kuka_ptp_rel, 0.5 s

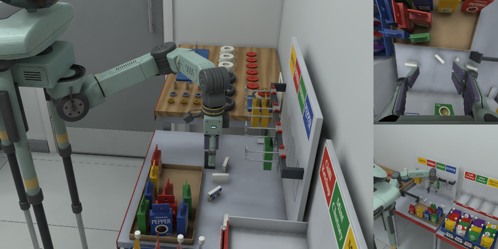R joints -34 105 79 96 74 100 110, 716 -136 197, 0 1 -100, -10 100 0, 74. Torso joints 614. Base. Camera 767 -1146 918, -11 85 -52, 99 12 0

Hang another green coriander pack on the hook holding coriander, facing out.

PTP_REL {A1 3.05, A2 -1.04, A3 2.66, A4 9.97, A5 0.89, A6 -5.08, A7 -16.70}
